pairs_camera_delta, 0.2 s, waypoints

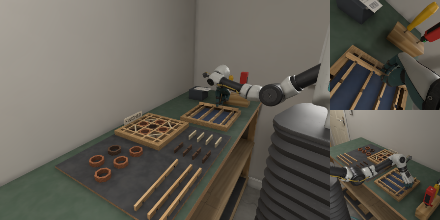R 330 -33 1215, -14 96 23, 56 -11 82, 4, tips 15 39 124, 22 57 126, 4 57 125, -10 40 66, -21 39 59. Base. Camera 469, -2 -93 -36

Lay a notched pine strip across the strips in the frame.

position x=+0 y=+5 z=+2 rotation rx=+1.1 ry=+0.1 rz=-0.4 grip=-4 thumb thumb_x=+0 thumb_y=+11 thumb_z=-4 index index_x=-1 index_y=-6 index_z=-2 middle middle_x=+0 middle_y=-5 middle_z=-2 ring ring_x=+0 ring_y=+0 ring_z=+0 little little_x=+0 little_y=+0 little_z=+0 | base forward=+0 left=+0 turn_left=+0.0
